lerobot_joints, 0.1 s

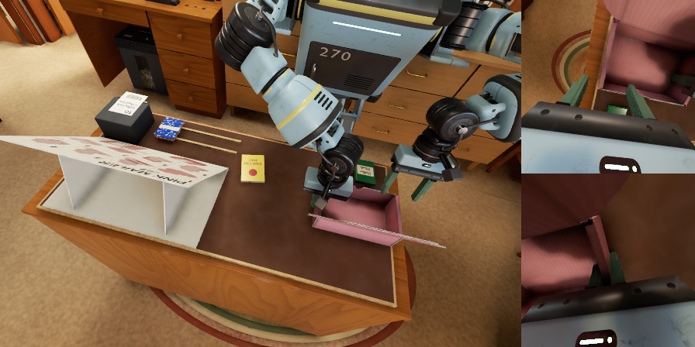R joints 125 5 -121 82 102 -62 71, 515 -4 28, 0 0 -100, 1 -100 0, 9. L joints 138 42 -121 122 78 -65 83, 471 185 108, 24 0 -97, 2 -100 1, 68. Torso joints 384. Base. Camera 894 -115 625, -58 -9 -81, -25 97 7
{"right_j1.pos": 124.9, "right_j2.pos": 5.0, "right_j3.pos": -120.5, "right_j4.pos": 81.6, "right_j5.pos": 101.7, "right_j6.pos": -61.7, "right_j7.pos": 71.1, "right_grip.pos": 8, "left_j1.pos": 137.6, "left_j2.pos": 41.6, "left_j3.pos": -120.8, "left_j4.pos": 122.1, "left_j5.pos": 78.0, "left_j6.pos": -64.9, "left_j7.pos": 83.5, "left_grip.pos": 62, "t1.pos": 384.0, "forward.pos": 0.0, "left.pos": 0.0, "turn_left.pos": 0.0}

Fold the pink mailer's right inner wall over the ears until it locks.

{"right_j1.pos": 125.6, "right_j2.pos": 8.7, "right_j3.pos": -121.0, "right_j4.pos": 82.5, "right_j5.pos": 101.7, "right_j6.pos": -61.7, "right_j7.pos": 68.4, "right_grip.pos": 6, "left_j1.pos": 136.4, "left_j2.pos": 37.9, "left_j3.pos": -120.2, "left_j4.pos": 129.5, "left_j5.pos": 78.3, "left_j6.pos": -66.9, "left_j7.pos": 94.6, "left_grip.pos": 76, "t1.pos": 383.9, "forward.pos": -0.1, "left.pos": -0.2, "turn_left.pos": 0.0}
